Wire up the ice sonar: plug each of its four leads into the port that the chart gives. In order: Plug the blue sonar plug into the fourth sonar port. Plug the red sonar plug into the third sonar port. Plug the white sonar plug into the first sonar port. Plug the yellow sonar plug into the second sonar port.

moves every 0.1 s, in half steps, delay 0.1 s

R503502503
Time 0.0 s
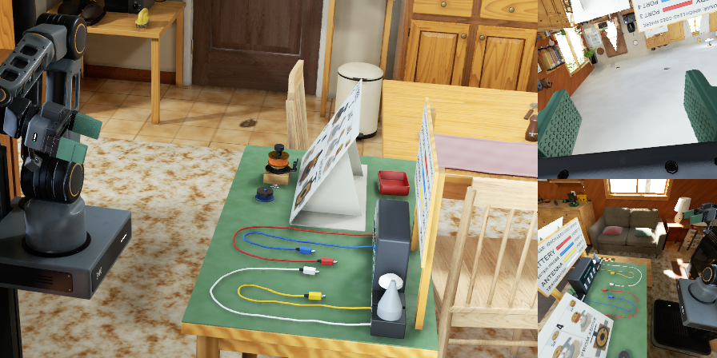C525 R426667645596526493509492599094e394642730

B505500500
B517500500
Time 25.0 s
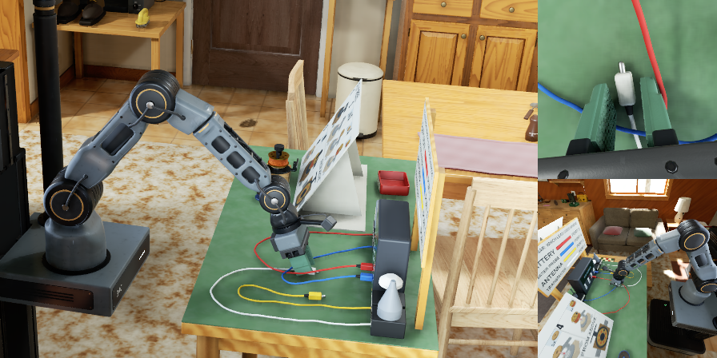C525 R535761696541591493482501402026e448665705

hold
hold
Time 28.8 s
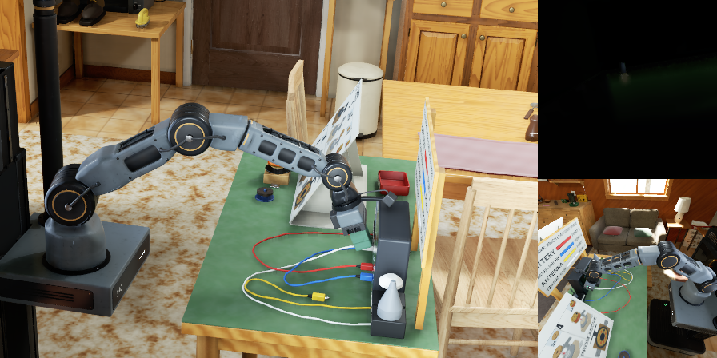C525 R569751710541591496489501401013e467685710

R499502499500500500514
hold
hold
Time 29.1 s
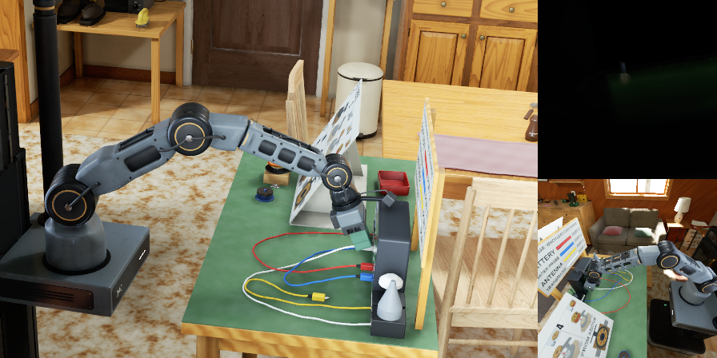C525 R569751710541591496489501401013e467685710

R500502500
hold
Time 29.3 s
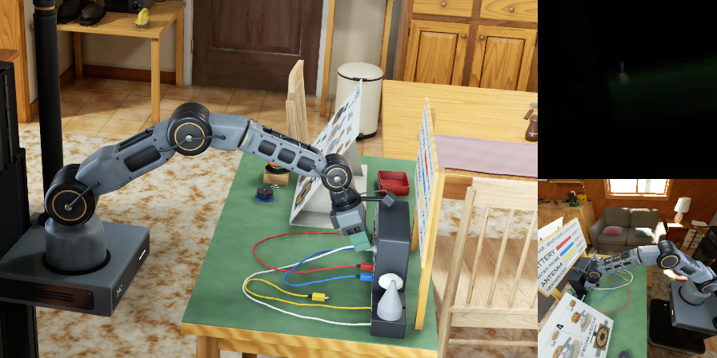C525 R569751710541591496489501401027e467685710

hold
hold
R492494500
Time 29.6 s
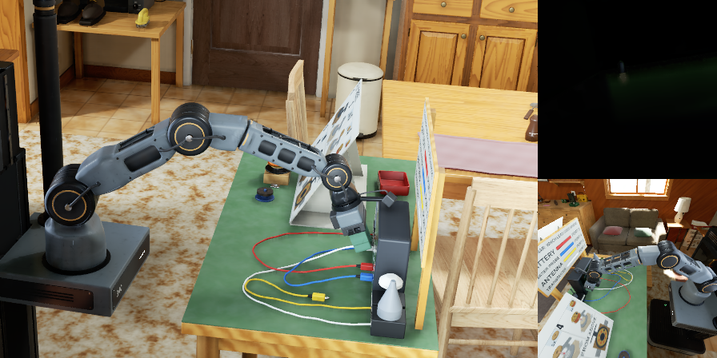C525 R569751710541591496489501401027e467685710

R480484497
R461476482500502500500
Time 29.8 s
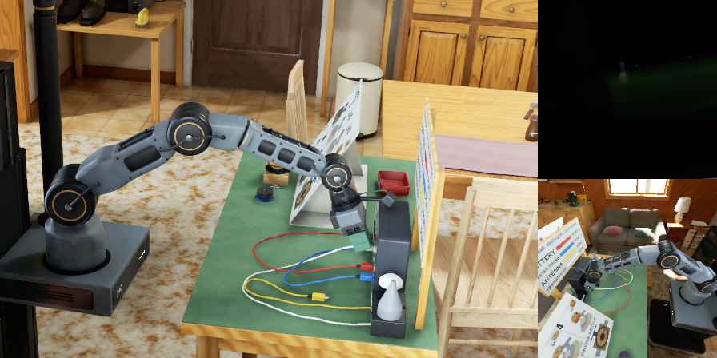C525 R568751710541591496489501401027e467684710

R446476463
R439484439
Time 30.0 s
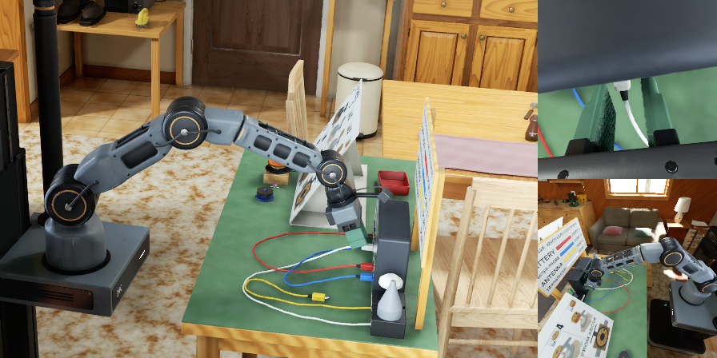C525 R565748708541591496488501401027e464680709

R440494422500502500500
R440502411
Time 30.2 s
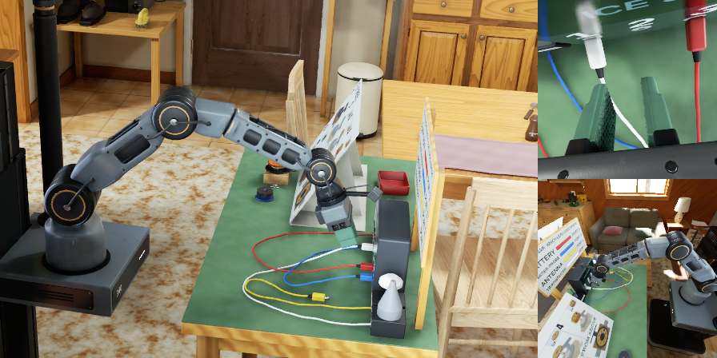C525 R558746703542591496488501401027e459674707

R439502409
R440506411499502501500
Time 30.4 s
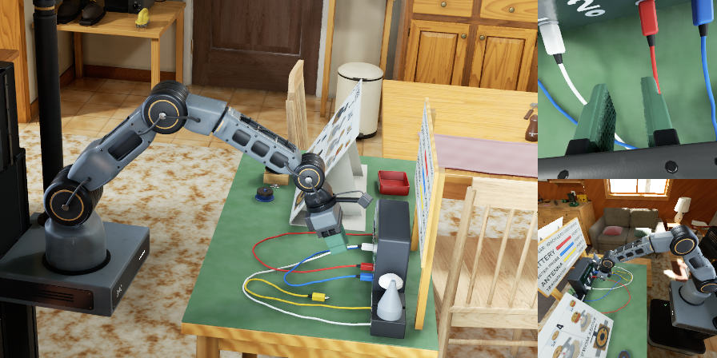C525 R552746693542591495487501401027e454669703

R440512413
R446524422500502500500
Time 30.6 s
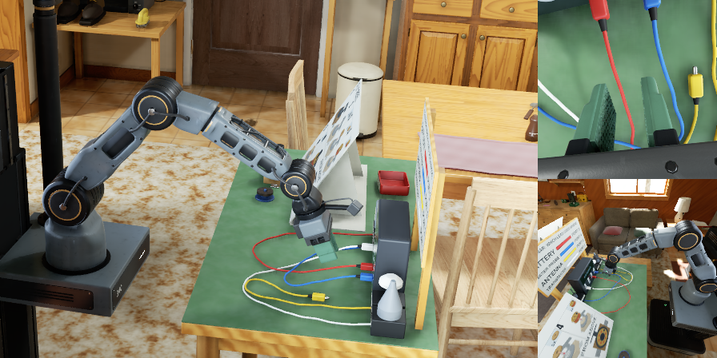C525 R545746684542591495486501401027e450666700

R457534434500502500500
R470534454
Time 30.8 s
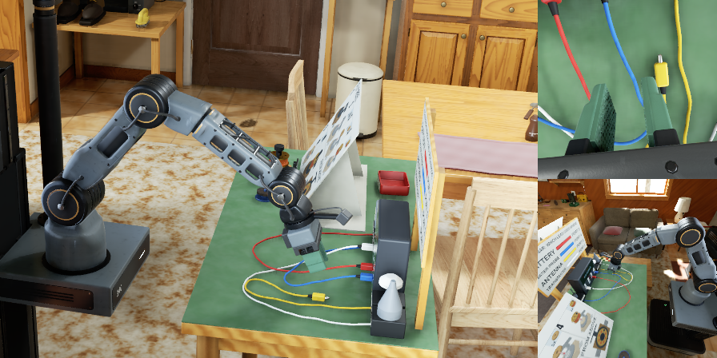C525 R539748676542591495486501401027e447665697

R481526474
R492514488
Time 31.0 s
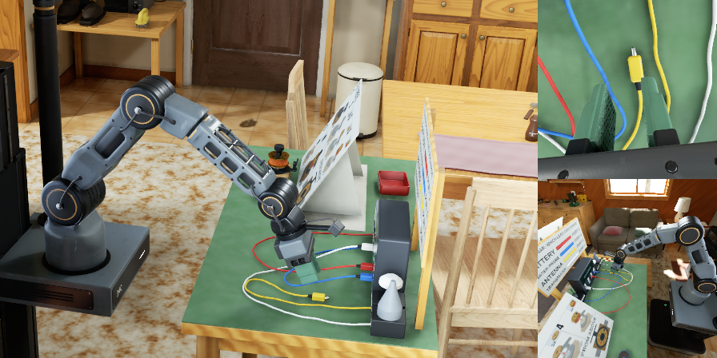C525 R536752670542591494485501401027e446665694

hold
hold
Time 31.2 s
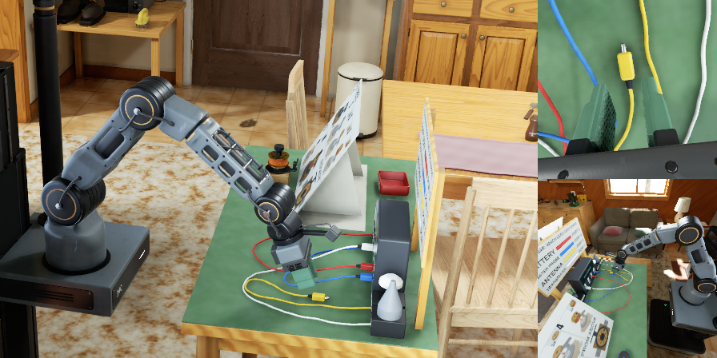C525 R535753669542591494485501401027e446665694

hold
R509510497500502500493
R516520496
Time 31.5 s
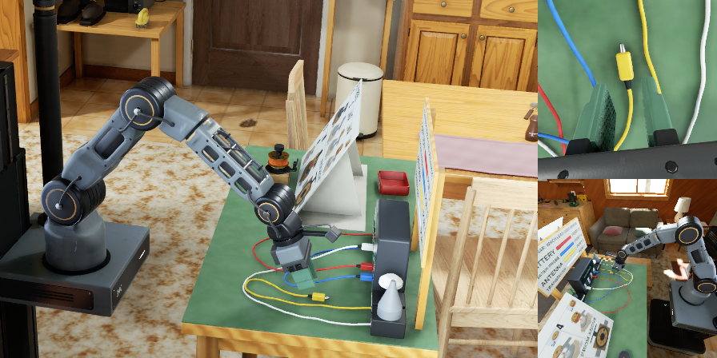C525 R535753669541591494485500401027e447665694

R518528496
R516530496
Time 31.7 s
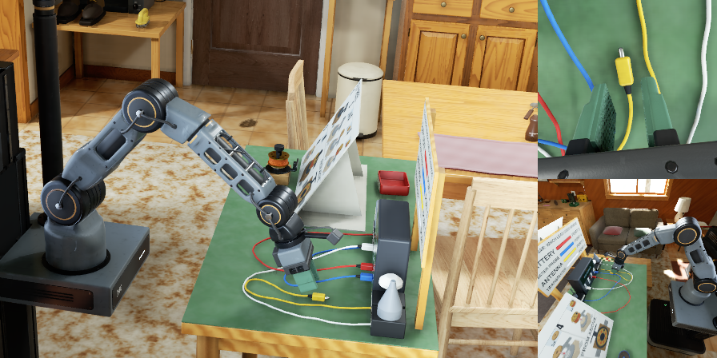C525 R537755668541591494484501401027e448666693

R511528497
R506522500
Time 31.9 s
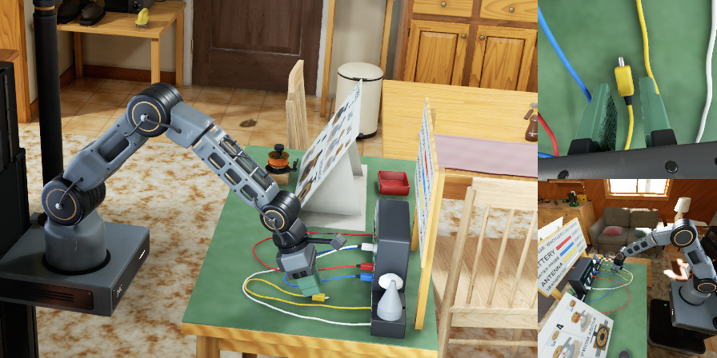C525 R538758668541591494484501401020e451668693

R501514501
hold
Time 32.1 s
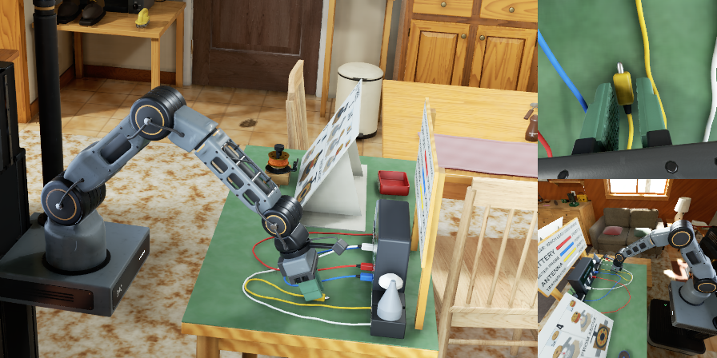C525 R539760668541591494484500401020e452670692

hold
R499500499500500500480
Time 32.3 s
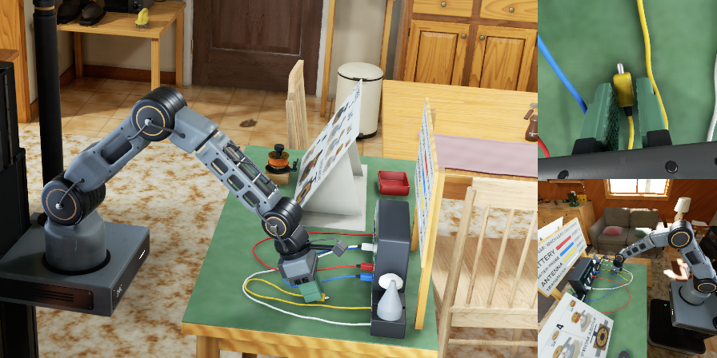C525 R539761668541591494484500401020e452670692

hold
R500502500
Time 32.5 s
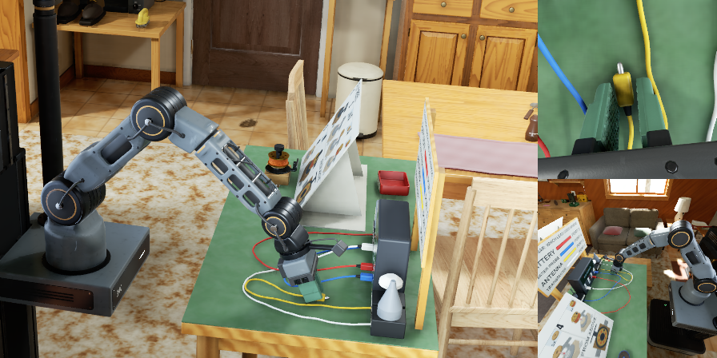C525 R539761668541591494484500401020e452670692

hold
hold
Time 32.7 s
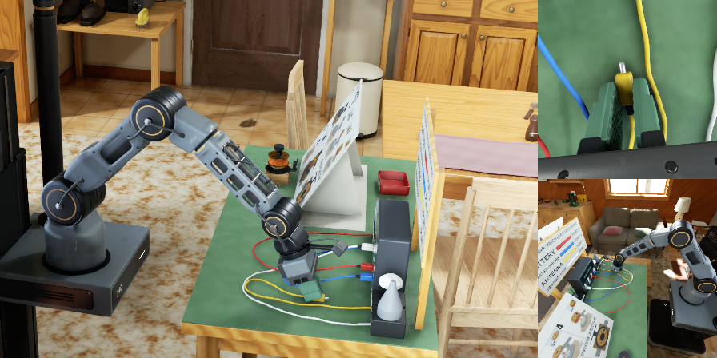C525 R539761668541591494484500401014e452670692

hold
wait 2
R500490500
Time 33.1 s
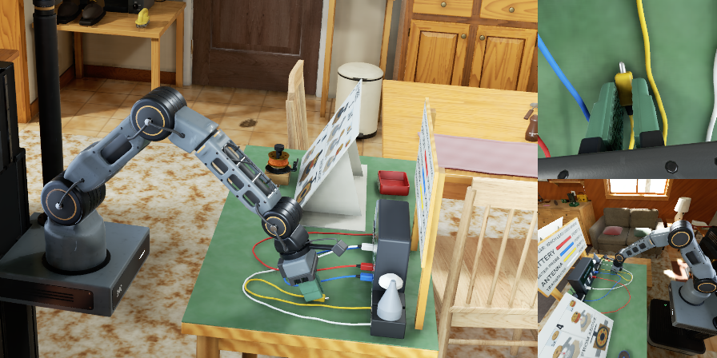C525 R539761668541591494484500401013e452670692

R500474500
R501446501
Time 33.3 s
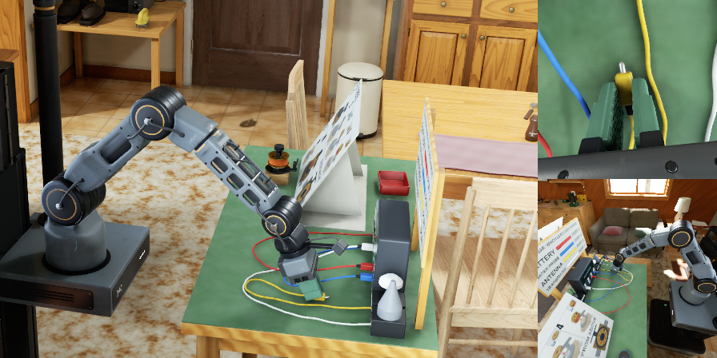C525 R539759668541591494484500401013e452669692

R504430507
R522436535500498500500
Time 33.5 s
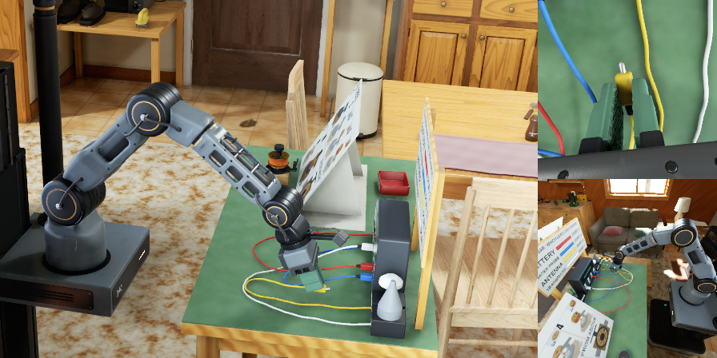C525 R539753668541591494484500401013e450668693

R541456563
R556480582500496500500
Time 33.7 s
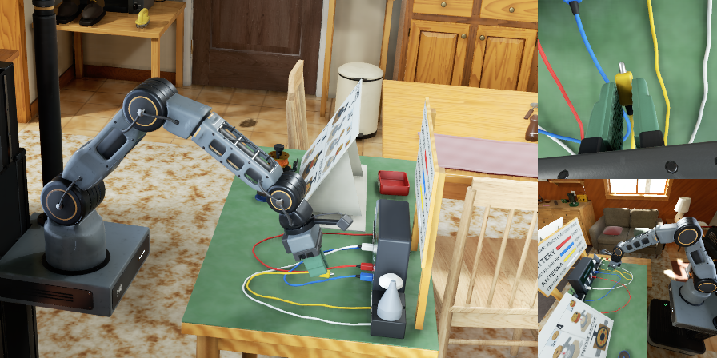C525 R542746673542591494485500401013e448666695

R558492588
R558500591500496500500
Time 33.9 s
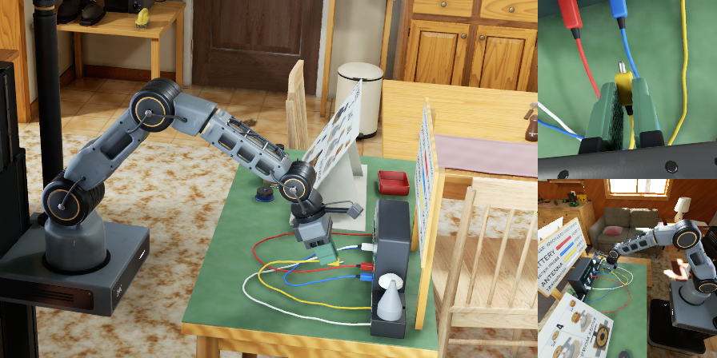C525 R548744682541591495486500401013e450667698

R556504588
R552518569
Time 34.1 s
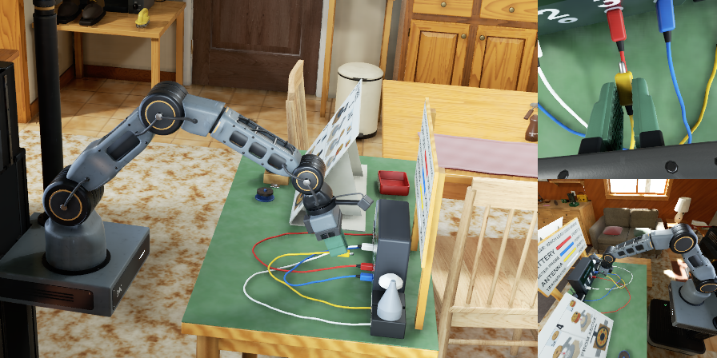C525 R554744691541591495488500401013e454670701

R541534544501498499500
R528538521
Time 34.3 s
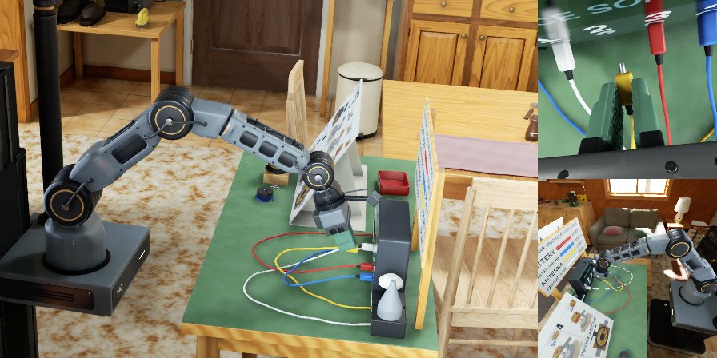C525 R559746698541591495488500401013e458674704

R517532506
R506518500
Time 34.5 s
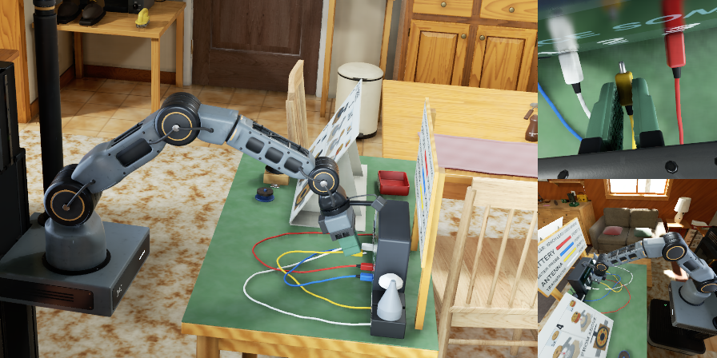C525 R562750699541591496488501401013e462677705

R501508499
hold
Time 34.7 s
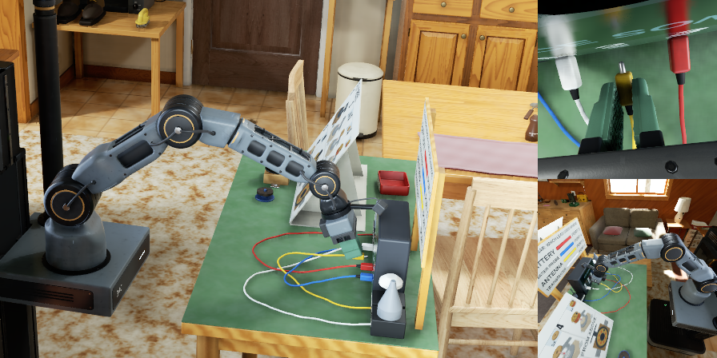C525 R562751699542591496489501401013e463679705

hold
R507502499
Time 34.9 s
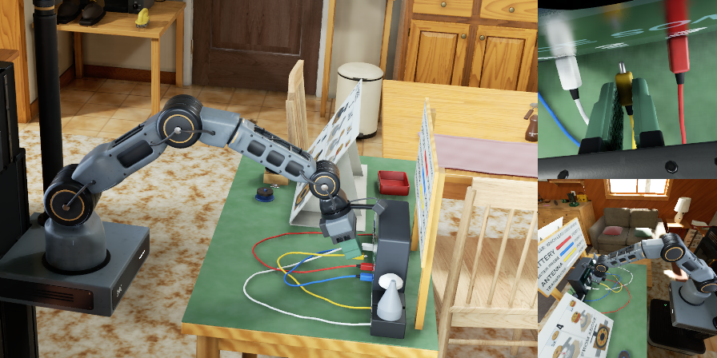C525 R562751699542591496489501401013e463679705

R513502499
R516502499
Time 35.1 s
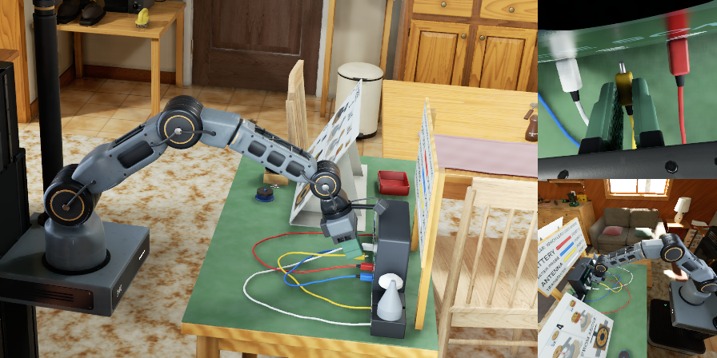C525 R563751699542591496489501401013e463679705

R516502499
R517502498499500499500
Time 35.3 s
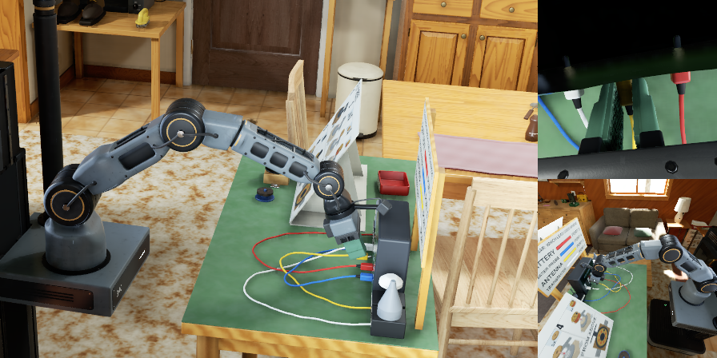C525 R565751699542591496489501401013e464680705

R518502496
R521502496
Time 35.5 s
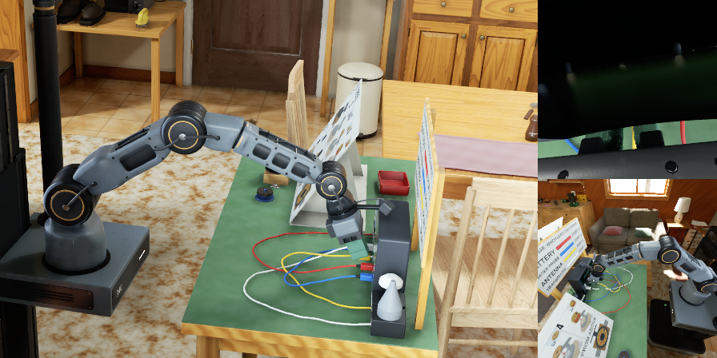C525 R566751699541591496489500401013e465682705

R524502496
hold
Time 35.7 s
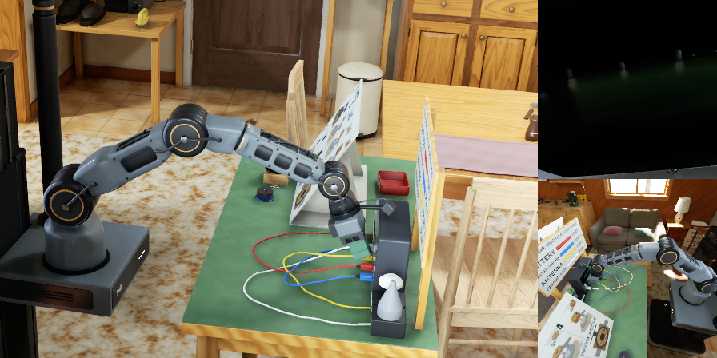C525 R568751699541591496489500401013e466684705

hold
R510502499
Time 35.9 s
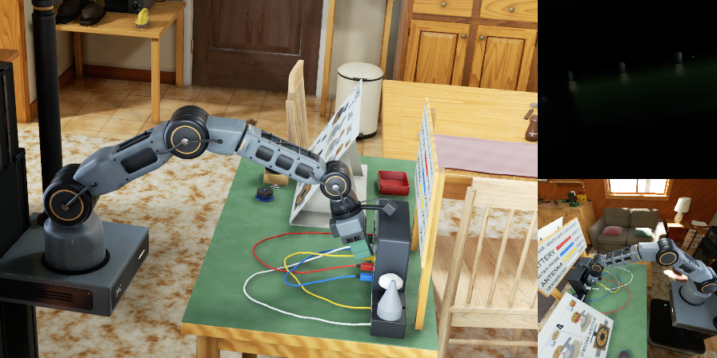C525 R568751699540591496489500401013e467685705

R504502499
R501502499
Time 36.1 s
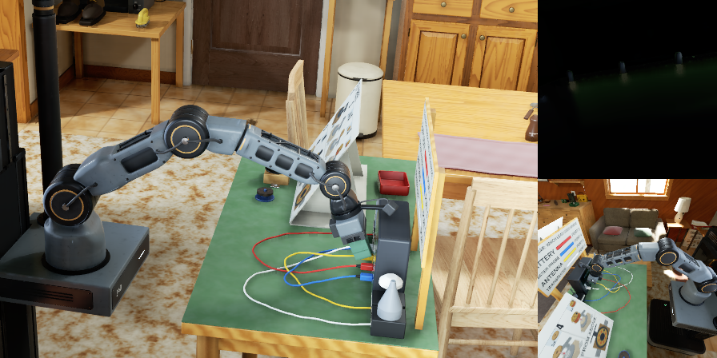C525 R568751699541591496488500401013e467684705

R500502500
hold
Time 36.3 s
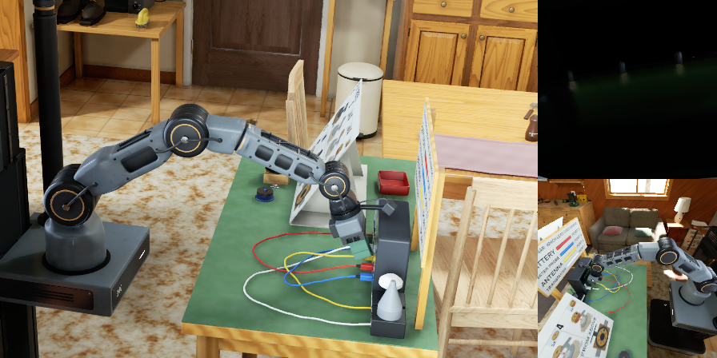C525 R568751699542591496489500401013e467684705

R500502500
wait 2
R500502500500500500515
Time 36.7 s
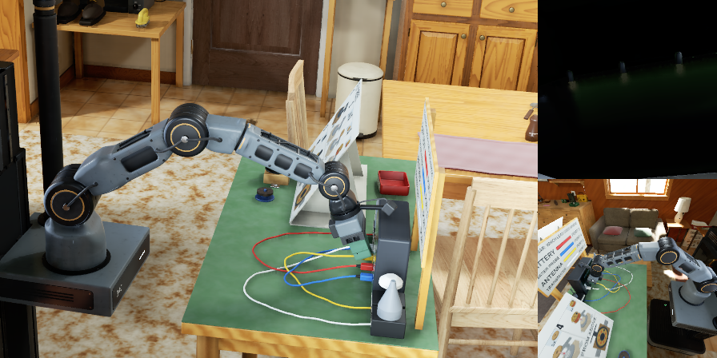C525 R568751699542591495488500401013e466683705

R500502500500500500513
hold
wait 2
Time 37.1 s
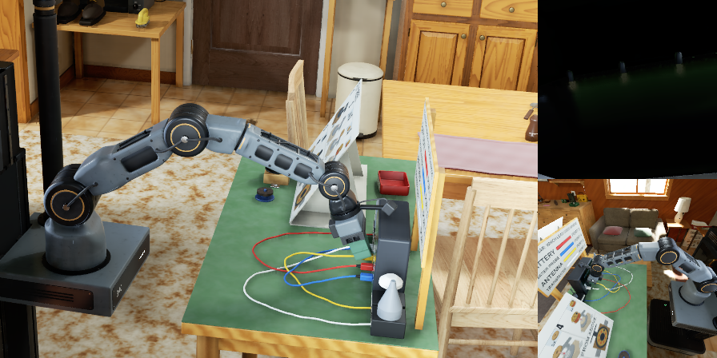C525 R568751699542591495488500401013e466683705

hold
R496498498
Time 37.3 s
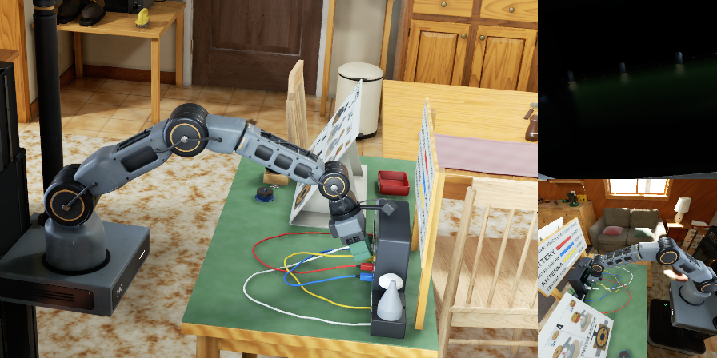C525 R568751699542591495488500401026e466683705

R489490500
R474478502500500500534
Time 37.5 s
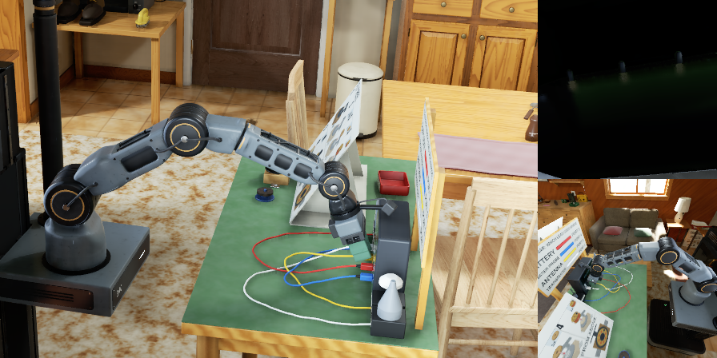C525 R567751699542591495488500401026e466683705

R457466504
R439458508
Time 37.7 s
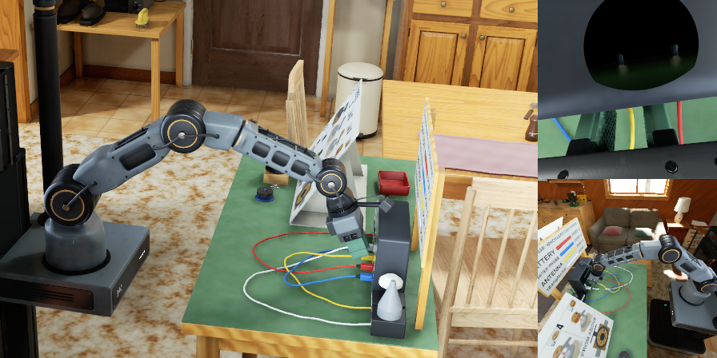C525 R565749699542591495488500401026e464680705

R423458509
R418464509
